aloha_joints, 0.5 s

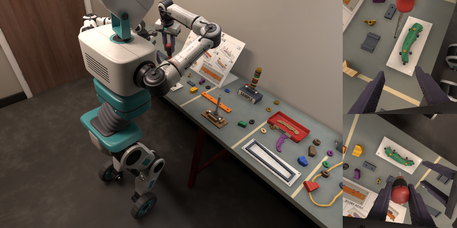R joints 110 6 -86 93 -82 90 70, 421 62 236, 21 7 -97, -30 95 0, 33. L joints 69 63 -72 125 84 -69 -4, 414 156 89, 19 -40 -90, -90 -44 0, 66. Torso joints 324. Base. Camera -446 -780 889, 53 49 -70, 71 -71 5
[1.209, 1.100, -1.255, 2.188, 1.463, -1.201, -0.064, 0.52, 1.922, 0.109, -1.503, 1.629, -1.426, 1.573, 1.230, 0.26, 0.324, 0.000, 0.000, 0.000]

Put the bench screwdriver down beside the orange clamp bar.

[1.438, 0.767, -1.297, 2.101, 1.466, -1.684, 0.905, 0.44, 1.771, 0.518, -1.429, 2.080, -1.589, 1.240, 0.604, 0.00, 0.324, 0.000, 0.000, 0.000]
